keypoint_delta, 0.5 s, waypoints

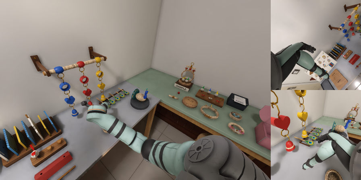R -185 497 472, -51 76 39, 59 -2 81, 81, tips 13 -10 103, 18 89 104, 3 90 106. L -375 -34 34, 0 100 0, 66 0 -75, 81, tips 13 10 103, 18 -89 104, 3 -89 105. Base. Head -41 31. Camera 601, 4 58 81, 100 -7 0

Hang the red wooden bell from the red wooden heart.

R503498497500501499500501499t500499500i500500500m500500500 L499500501 B500500500 E501500
